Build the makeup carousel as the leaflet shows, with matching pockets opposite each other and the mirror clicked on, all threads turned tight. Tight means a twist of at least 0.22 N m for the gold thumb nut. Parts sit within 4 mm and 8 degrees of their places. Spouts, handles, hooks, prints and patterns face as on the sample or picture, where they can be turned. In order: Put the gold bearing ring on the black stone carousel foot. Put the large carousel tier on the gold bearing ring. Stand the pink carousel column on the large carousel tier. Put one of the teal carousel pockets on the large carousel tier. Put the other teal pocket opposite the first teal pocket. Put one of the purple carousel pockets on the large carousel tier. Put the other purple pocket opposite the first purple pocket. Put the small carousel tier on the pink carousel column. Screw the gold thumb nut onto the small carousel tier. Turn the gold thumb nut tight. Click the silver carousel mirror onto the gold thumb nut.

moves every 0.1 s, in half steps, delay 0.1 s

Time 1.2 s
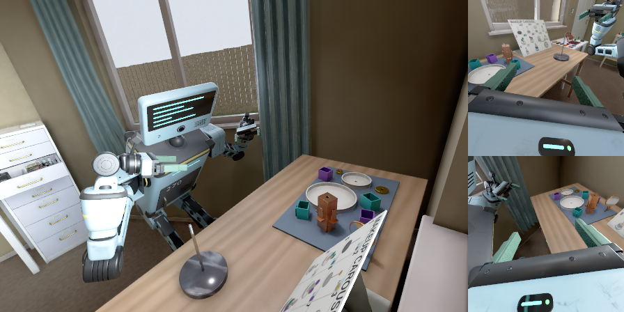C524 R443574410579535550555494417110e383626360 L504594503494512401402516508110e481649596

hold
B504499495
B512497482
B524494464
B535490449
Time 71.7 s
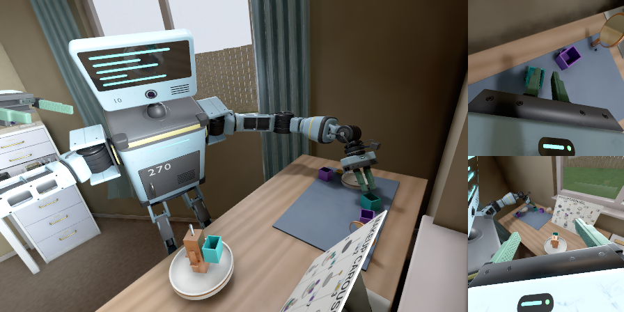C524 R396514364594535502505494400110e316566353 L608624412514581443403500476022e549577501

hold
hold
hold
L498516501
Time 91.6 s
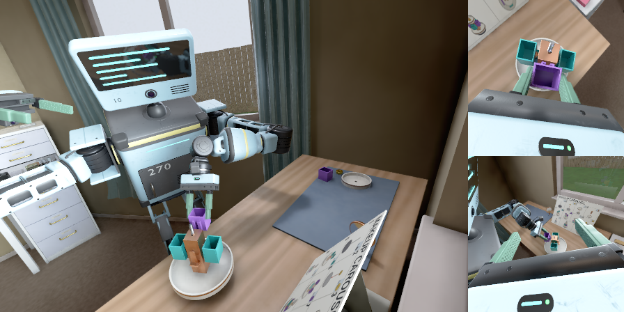C524 R396514364594535502505494400110e316566353 L460605372490581442402501518049e532574440

hold
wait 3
L497508492500502500500
L497516485500504500500
L497520490
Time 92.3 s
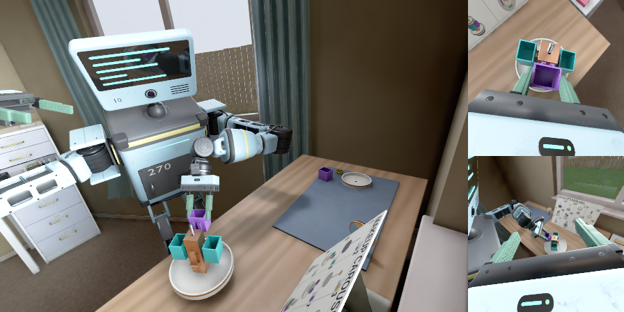C524 R396514364594535502505494400110e316566353 L460607371490581443402501520049e532575439

L500518497
L500510500
hold
hold
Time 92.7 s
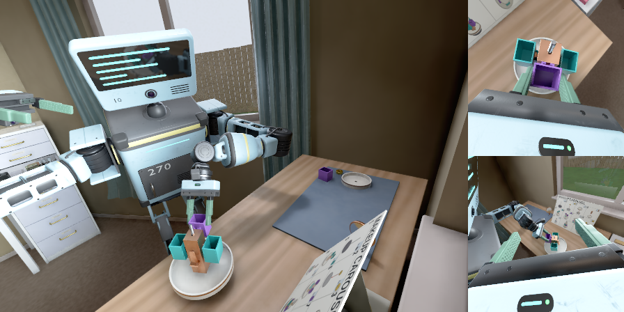C524 R396514364594535502505494400110e316566353 L460609370489581443402501520049e532577440

L500512500
L500526500
L500534500
L500534500
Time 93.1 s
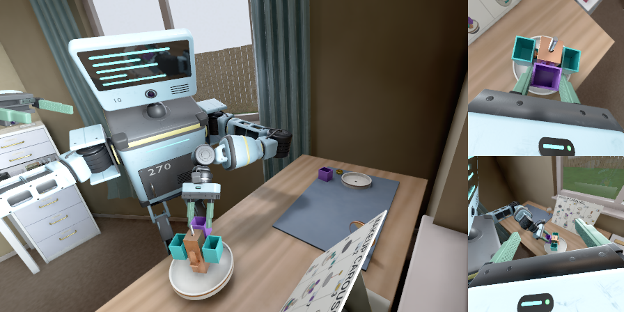C524 R396514364594535502505494400110e316566353 L460614370489581443402501520049e532580440

L500530500
L500524500
hold
L500504500
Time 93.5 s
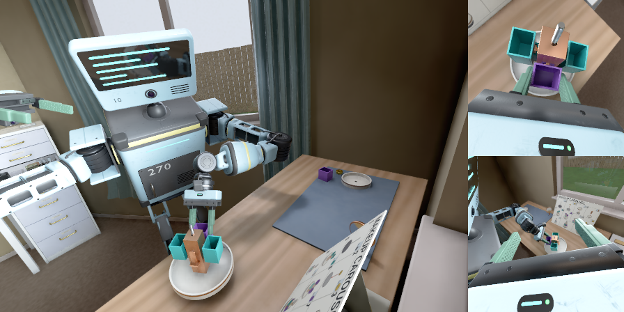C524 R396514364594535502505494400110e316566353 L460619370489581443402501520049e531583441

hold
hold
L504500499500510500500
L509498499500522500500
L512500496500530500500
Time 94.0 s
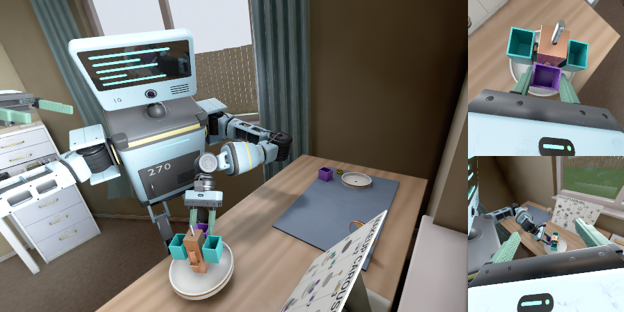C524 R396514364594535502505494400110e316566353 L461619370485581444404501527049e533582443

L514500495500536500500e518482522
L514500495500536500500e521478522
L513500493500536500500e514486517
L511500492500536500500
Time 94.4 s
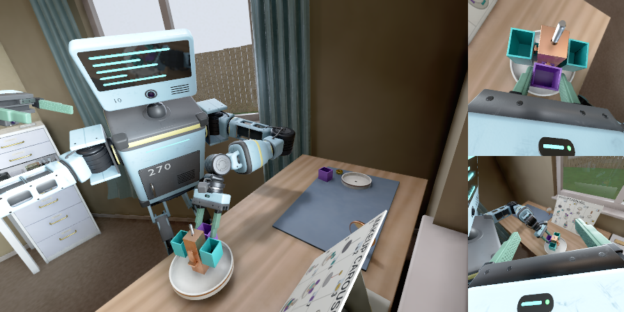C524 R396514364594535502505494400110e316566353 L464619369471582450414501552049e537579448

L511500492500536500500
L511500492500536500500
L510500490500536500500
L509500489500536500500
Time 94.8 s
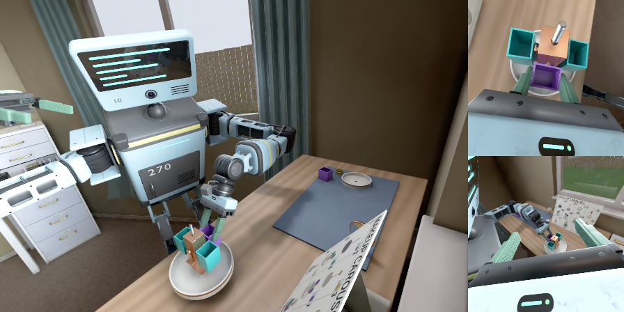C524 R396514364594535502505494400110e316566353 L466619367458582461431500573049e538578449

L507500490499538498500
L507500490499538498500
L507500490500536500500
L506500488500536500500
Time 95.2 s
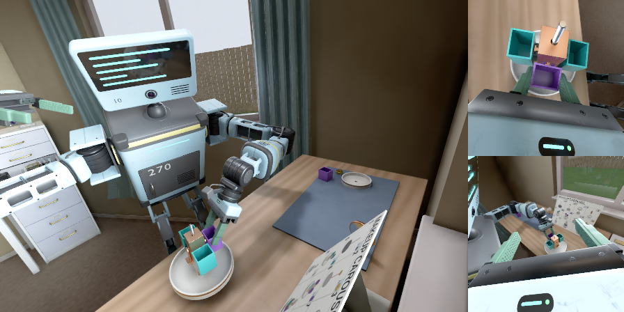C524 R396514364594535502505494400110e316566353 L467619365449582474454499589049e535579445

L506500488500536500500
L505500487500536500500
L503500488500536500500
L502500486499536498500
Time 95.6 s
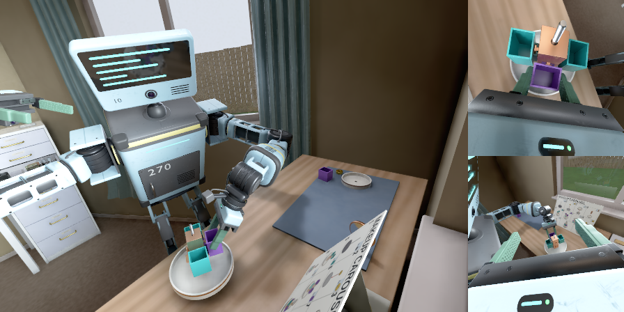C524 R396514364594535502505494400110e316566353 L468618363443581489479499598049e531580439

L502500486499536498500
L502500489500530500500
L500500493500522500500
L499500496500512500500
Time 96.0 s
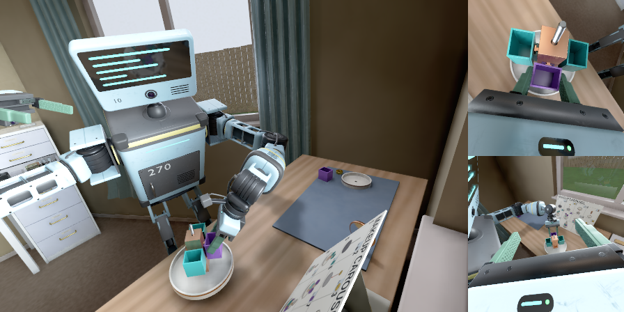C524 R396514364594535502505494400110e316566353 L469618360442581502501499600049e525579432

hold
hold
L500500500500500500516
hold
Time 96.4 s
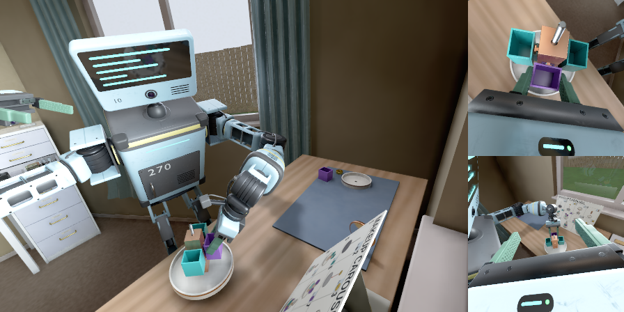C524 R396514364594535502505494400110e316566353 L469618360442581503504499600055e524579432

hold
hold
hold
hold
L500480500
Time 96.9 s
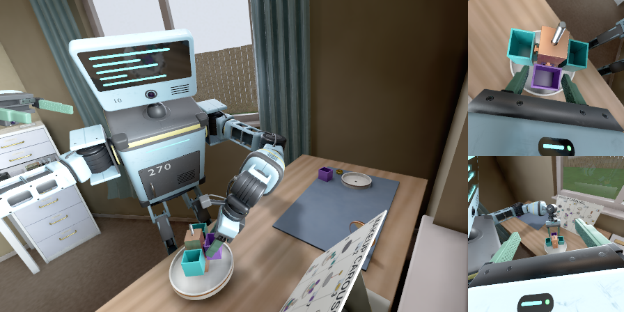C524 R396514364594535502505494400110e316566353 L469618360442581503504499600065e524579432

L503456500
L510430500
L522420504500498500500
L544436523500486500500e538466536
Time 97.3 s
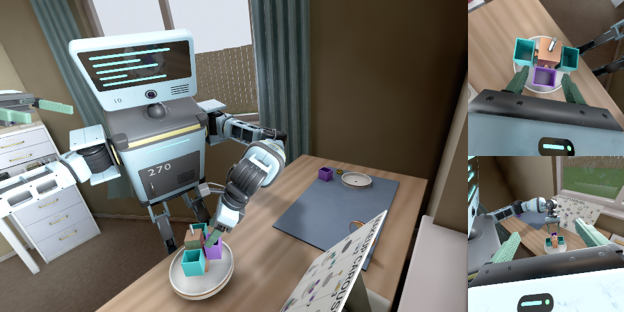C524 R396514364594535502505494400110e316566353 L471605360442581503503499600065e525573432

L560466543500474500500e561482567
L568492557500466500500e569496589
L566506561503464500495
L564510562503464500500
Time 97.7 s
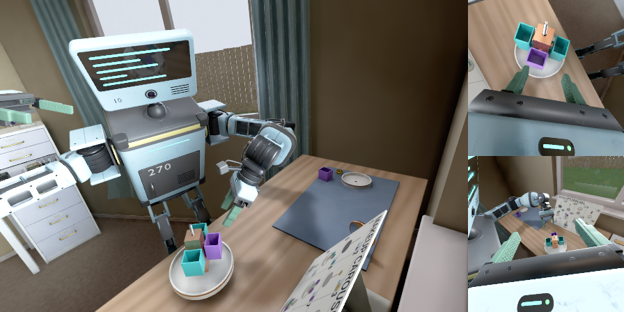C524 R396514364594535502505494400110e316566353 L484601371443581490480498598060e539571449

L566510561502464499495
L567510563502464499500
L567512563502464499495
L567512563502464499500
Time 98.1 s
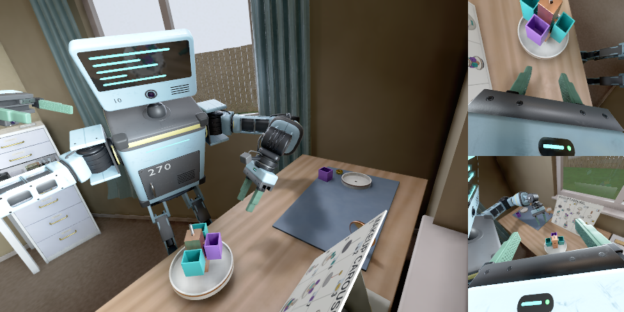C524 R396514364594535502505494400110e316566353 L499604385449582475454498589050e548572471

L567510563500464500495
L567510563500462500500
L569512561502462499495e502484602
L569512561503464500500e495480600
